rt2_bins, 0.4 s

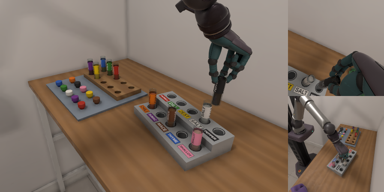R 661 -184 220, 0 0 -100, 96 -29 0, 16, tips 15 30 124, 24 57 126, 5 64 125, -10 42 56, -22 42 51. Base. Camera 184 -438 435, 57 67 -48, 77 -64 2

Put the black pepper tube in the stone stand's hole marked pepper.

0 129 116 83 128 128 126 252 128 128 128 128 128 128 128 128 128 128 128 128 128 128 128 128 128 128
